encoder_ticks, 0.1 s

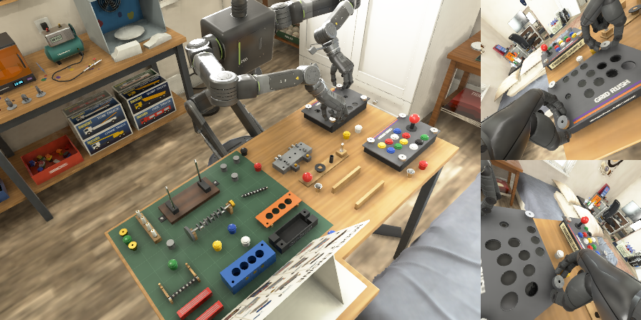R joints 105 23 -99 97 70 -55 45, 541 24 864, -1 -1 -100, 79 61 -1, 30, tips 15 24 124, 24 69 125, 6 69 126, -10 40 66, -21 39 60. L joints 112 65 -107 139 53 -76 84, 415 217 864, 0 -1 -100, -100 -4 0, 29, tips 15 -25 125, 24 -69 125, 6 -69 126, -10 -40 66, -21 -39 60. Torso joints 194. Base. Camera 1192 -866 1735, -59 40 -70, 63 77 -10
3239,2309,922,3148,2844,1427,2558,30,15,24,124,24,69,125,6,69,126,-10,40,66,-21,39,60,3326,2782,829,3635,2655,1189,3002,29,15,-25,125,24,-69,125,6,-69,126,-10,-40,66,-21,-39,60,194,0,0,2048

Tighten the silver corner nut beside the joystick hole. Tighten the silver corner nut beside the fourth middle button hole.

3209,2327,960,3083,3037,1485,2167,30,15,24,124,24,68,125,6,69,126,-10,40,66,-21,39,60,3329,2676,830,3623,2680,1007,3278,29,15,-25,125,24,-69,125,6,-69,126,-10,-41,65,-22,-39,60,193,0,0,2048
